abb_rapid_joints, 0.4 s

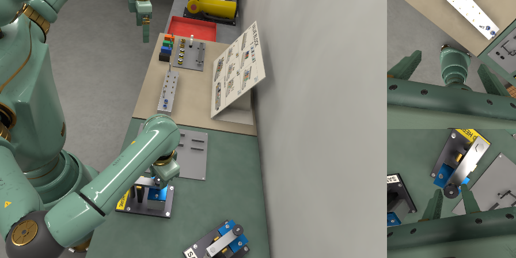R joints 105 59 -85 104 -127 122 152, 488 -315 1011, 0 0 -100, -51 86 0, 36. L joints 137 47 -103 100 161 -124 106, 466 240 1147, 0 0 -100, 17 -98 0, 110. Torso joints 277. Base. Camera 447 -652 1653, 20 61 -76, 98 -16 13
T_ROB_R: MoveAbsJ [105.1,59.2,-85.0,103.8,-127.4,122.0,152.3], vmax, fine, tool0;
T_ROB_R: g_MoveTo 35.8;
T_ROB_L: MoveAbsJ [136.9,46.5,-102.8,99.7,160.7,-124.3,106.2], vmax, fine, tool0;
T_ROB_L: g_MoveTo 110.0;
Set_torso [276.9];
Set_base [0.0,0.0,0.0];

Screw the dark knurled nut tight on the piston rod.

T_ROB_R: MoveAbsJ [107.1,59.2,-87.6,103.8,-125.6,120.2,131.1], vmax, fine, tool0;
Set_base [0.0,-0.1,0.0];
